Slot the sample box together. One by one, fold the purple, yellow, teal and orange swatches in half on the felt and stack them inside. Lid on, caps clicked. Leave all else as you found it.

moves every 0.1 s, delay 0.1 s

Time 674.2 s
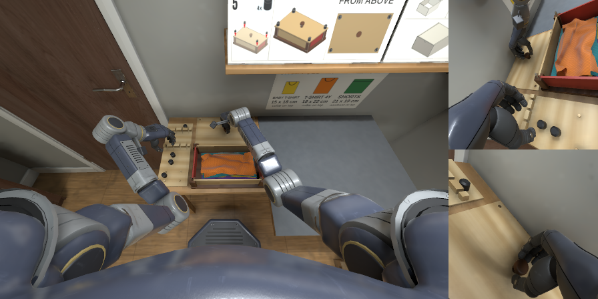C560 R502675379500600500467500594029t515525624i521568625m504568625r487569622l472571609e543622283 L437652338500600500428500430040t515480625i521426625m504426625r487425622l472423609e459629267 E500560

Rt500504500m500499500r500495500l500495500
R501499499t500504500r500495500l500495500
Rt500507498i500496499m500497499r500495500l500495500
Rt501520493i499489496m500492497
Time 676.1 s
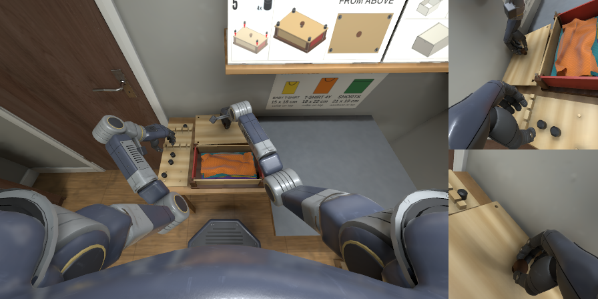C560 R502667379500600500467500594019t515531624i523564626m504566626r487559622l472561609e543621284 L437652338500600500428500430040t515480625i521426625m504426625r487425622l472423609e459629267 E500560

R501487499
R500487499
R500487499
R500487499
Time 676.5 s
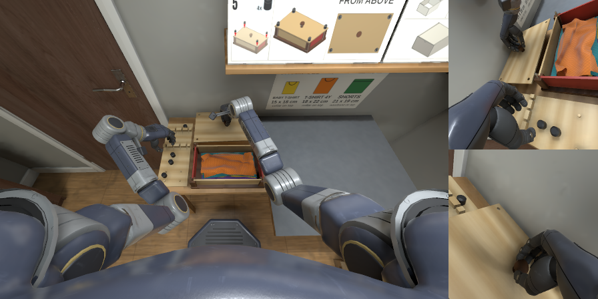C560 R502661379500600500467500594018t514531623i523563625m503566626r487559622l472561609e543621284 L437652338500600500428500430040t515480625i521426625m504426625r487425622l472423609e459629267 E500560

R501486499t505531487m502486494
R501487499
R501487499
R500487499
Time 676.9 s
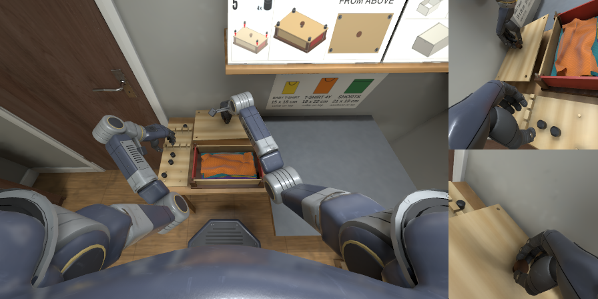C560 R502656379500600500467500594018t515531624i523563625m504566626r487559622l472561609e543620285 L437652338500600500428500430040t515480625i521426625m504426625r487425622l472423609e459629267 E500560

R500486499
R500486499
R501487499
R501488498
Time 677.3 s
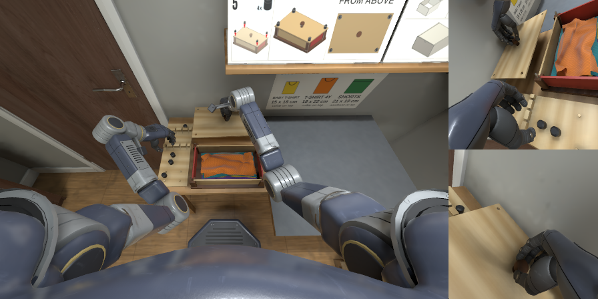C560 R502651379500600501467500594018t515531624i523563625m504566626r487559622l472561609e543620286 L437652338500600500428500430040t515480625i521426625m504426625r487425622l472423609e459629267 E500560

R500490499
R500492499t506531486i497481492
hold
hold
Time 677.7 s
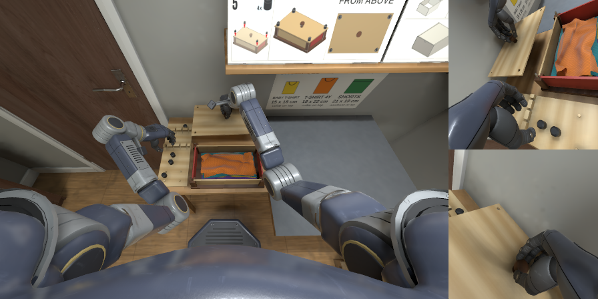C560 R502647379500600500467500594018t515531624i523563625m504566626r487559622l472561609e542619287 L437652338500600500428500430040t515480625i521426625m504426625r487425622l472423609e459629267 E500560

hold
hold
hold
hold
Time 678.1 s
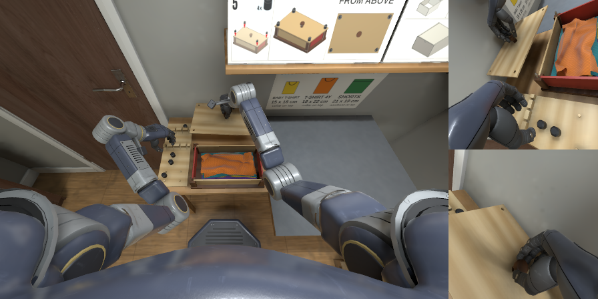C560 R502647379500600500467500594018t517531624i522563625m504565626r487559622l472561609e542619287 L437652338500600500428500430040t515480625i521426625m504426625r487425622l472423609e459629267 E500560

hold
hold
hold
Rt503530487m501486494
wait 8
R501501499
R501506499
R501511499500499500500
R500514499500498500500
R500515499500498500500
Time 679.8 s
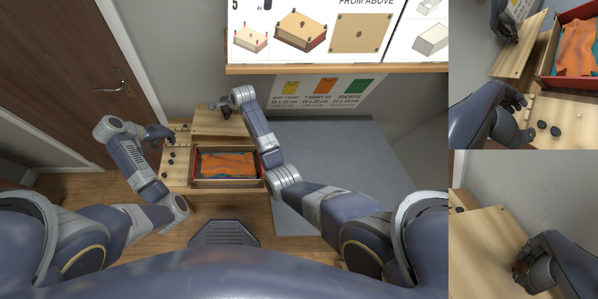C560 R502650379500600500466500594018t517531624i522563625m504565626r487559622l472561609e543619286 L437652338500600500428500430040t515480625i521426625m504426625r487425622l472423609e459629267 E500560

R501516499500498500500
R501516499500498500500
R500516499500498500500
R500515499501498500500
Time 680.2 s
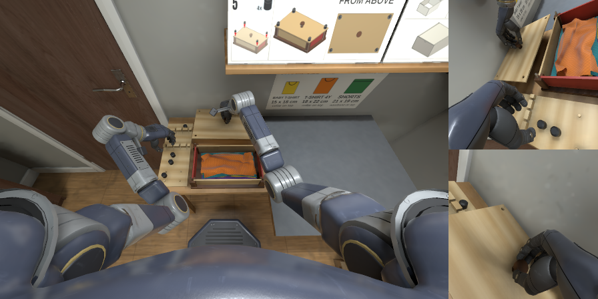C560 R502658379500600500463500593018t517531624i522563625m504565626r487559622l472561609e543620285 L437652338500600500428500430040t515480625i521426625m504426625r487425622l472423609e459629267 E500560

R500515499501498500500
R501515500500498500500
R501514500500498500500t502530487m501485493
R501511499
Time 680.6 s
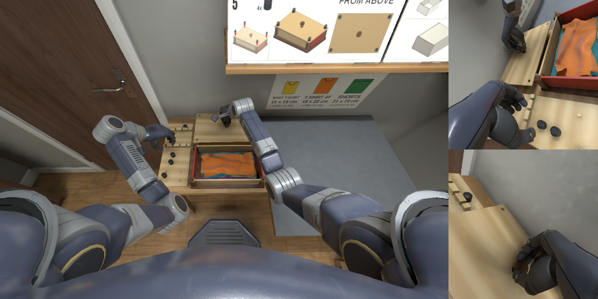C560 R502665380500600500460500592018t517531624i522563625m504565626r487559622l472561609e543621285 L437652338500600500428500430040t515480625i521426625m504426625r487425622l472423609e459629267 E500560

R500508498
R500503499
R500500499
hold
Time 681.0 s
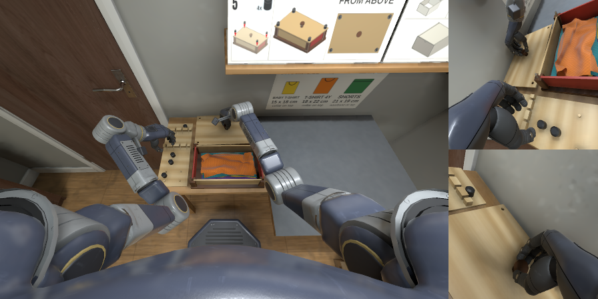C560 R502670380500600500459500591018t516531624i522563625m503565626r487559622l472561609e543621284 L437652338500600500428500430040t515480625i521426625m504426625r487425622l472423609e459629267 E500560

R501498499500499500500
hold
hold
R500500498
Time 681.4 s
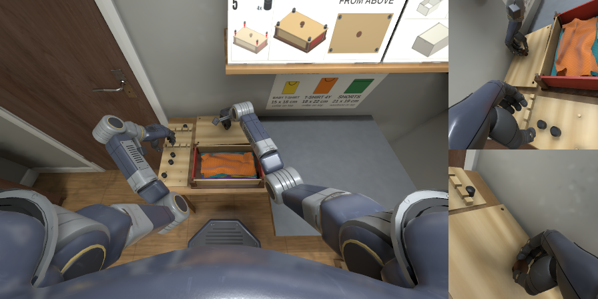C560 R502670380500600500459500591018t516531624i522563625m503565626r487559622l472561609e544621285 L437652338500600500428500430040t515480625i521426625m504426625r487425622l472423609e459629267 E500560

R500501499500501500500
R500503499
R500503499
R500504499501501500500
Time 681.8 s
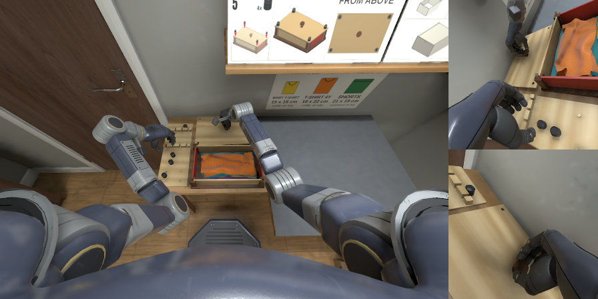C560 R502671380501600500459500591018t516531624i522563625m503565626r487559622l472561609e543621285 L437652338500600500428500430040t515480625i521426625m504426625r487425622l472423609e459629267 E500560

R500504499
R501504498500501500500
R501503499
R501503499
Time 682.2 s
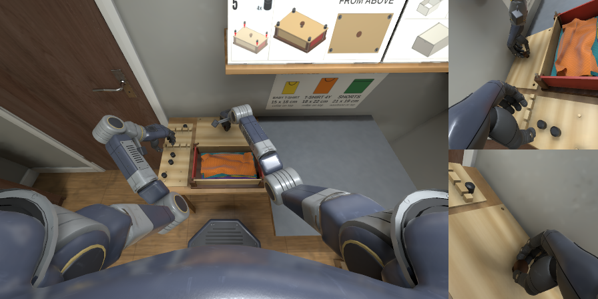C560 R502673380501600500460500592018t516531624i522563625m503565626r487559622l472561609e543621284 L437652338500600500428500430040t515480625i521426625m504426625r487425622l472423609e459629267 E500560

R500501499
hold
hold
R501499499
Rt501530487m502485493
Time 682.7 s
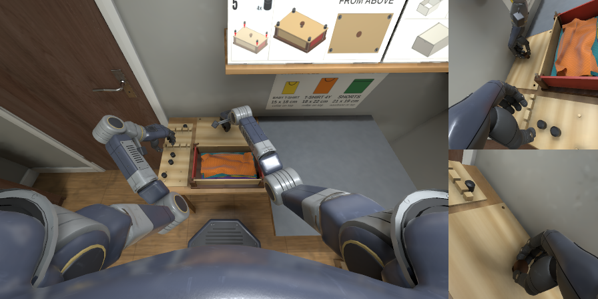C560 R502674380500600500461500592018t516531624i522563625m503565626r487559622l472561609e543621284 L437652338500600500428500430040t515480625i521426625m504426625r487425622l472423609e459629267 E500560

R501500499t501523492i498485495m501489495
Rt500508498i499495499m501496499
Rt500499500i500501500m499501500r500501500l500501500
Rt500499499i500502500m500503500r500503500l500503500
Rt500498500i500504500m500504500r500504500l500504500
